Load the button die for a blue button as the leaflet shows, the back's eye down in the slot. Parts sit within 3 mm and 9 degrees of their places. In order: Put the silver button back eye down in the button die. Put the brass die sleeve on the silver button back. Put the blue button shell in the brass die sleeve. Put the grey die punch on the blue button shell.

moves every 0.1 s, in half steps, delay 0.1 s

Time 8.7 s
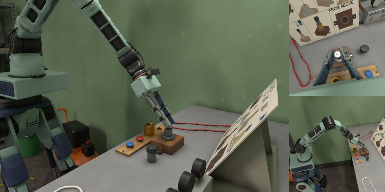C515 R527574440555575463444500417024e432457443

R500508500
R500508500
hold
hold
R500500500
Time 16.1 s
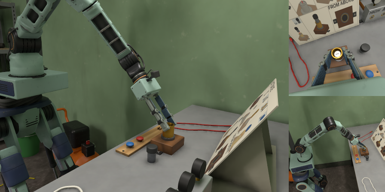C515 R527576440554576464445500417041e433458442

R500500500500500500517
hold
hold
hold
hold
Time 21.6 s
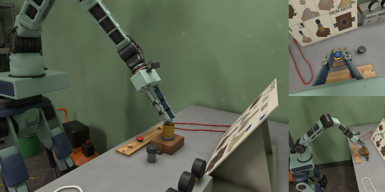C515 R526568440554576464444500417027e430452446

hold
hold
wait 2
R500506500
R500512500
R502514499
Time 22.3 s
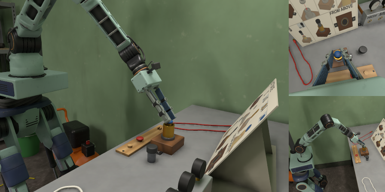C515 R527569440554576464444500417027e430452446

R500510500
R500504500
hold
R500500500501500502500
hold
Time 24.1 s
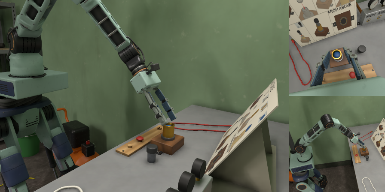C515 R525569439553577463443500418054e430452446

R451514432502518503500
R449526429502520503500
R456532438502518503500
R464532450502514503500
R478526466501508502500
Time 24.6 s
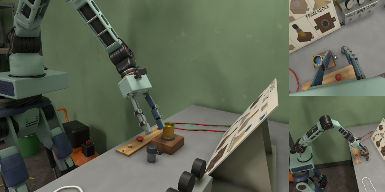C515 R512573422544579457430500428054e425451441

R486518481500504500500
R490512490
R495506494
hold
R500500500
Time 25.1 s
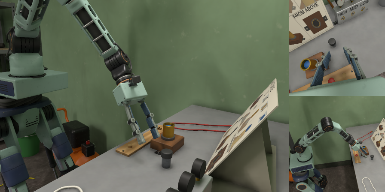C515 R508578417542579456428500431054e424454438

hold
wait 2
R514502492
R529504482
R545506473e516526491
R554508466500500500491
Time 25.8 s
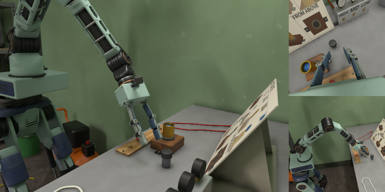C515 R511579415542579456428500431054e426455437

R550514467
R538520475
R523520484
R510516490
R502510496
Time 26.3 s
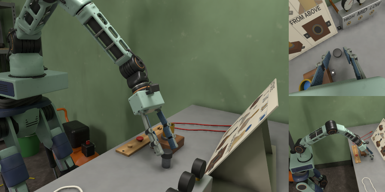C515 R523583407542579456428500431051e432465435

hold
hold
R500500500500500500481
hold
hold
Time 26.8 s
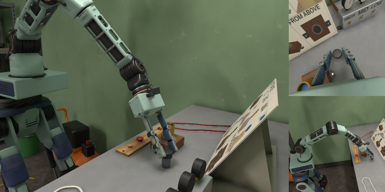C515 R523584407542579456428500431035e432465435

hold
hold
hold
R500486503500498500500
R501470509499496498500
R502448523496492495500
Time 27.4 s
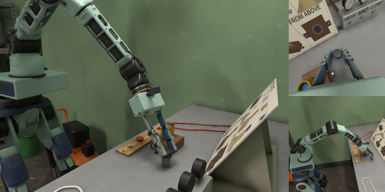C515 R523583407543579456428500430035e432464435

R502434540495488494500e476454518
R504428556493486493500e476452522
R505434568493486493500
R507440579493486493500
R506450584493486493500
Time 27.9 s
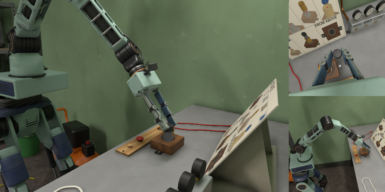C515 R524566421552574458437500422035e426452441

R505466578495486494500
R506480570496488495500
R505492548498494497500
R503500532499498498500
R500502517e505506496
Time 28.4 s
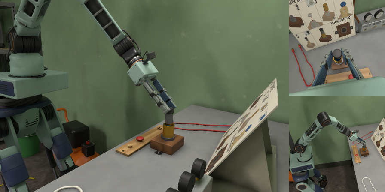C515 R525559439559570460444499417035e425446448

R499502508e502506496
R500500503
hold
hold
hold
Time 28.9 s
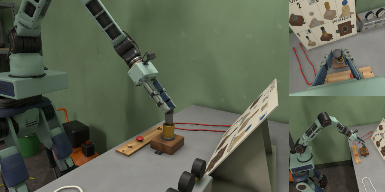C515 R525560441559570460445499417035e426447448

hold
R498504501
R498510501
R498512501
R500510500
R502506499
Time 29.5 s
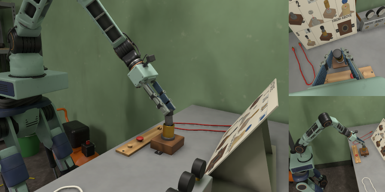C515 R525562441559570460445499417035e427448447

R503502498
R502502499
R500504500
hold
hold
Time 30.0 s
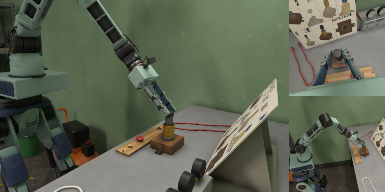C515 R526563441559570460445499417035e428450447

R502504499500500500525
hold
hold
hold
hold
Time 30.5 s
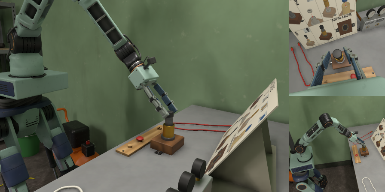C515 R526564440559570460445499417059e428450447

hold
R495492504
R485480511
R473462517
R462446525
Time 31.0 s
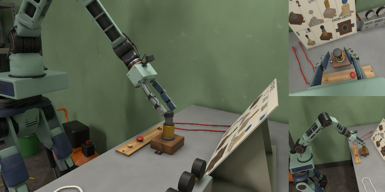C515 R524561442560570460445499417060e427448448

R455438530
R455438530
R464448526e451456535
R474462519
R485480511
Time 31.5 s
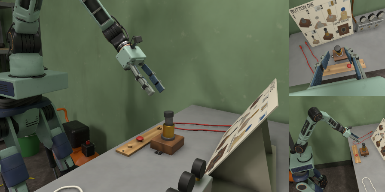C515 R513545449560569460445500417060e414434458

R495492504
hold
hold
hold
hold
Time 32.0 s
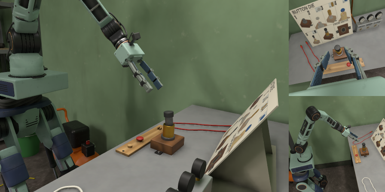C515 R512543450560570460445500417060e411431460

hold
hold
hold
hold
hold
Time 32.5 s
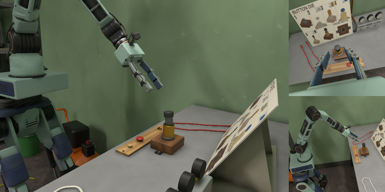C515 R512543450560570460445500417060e411432460

done
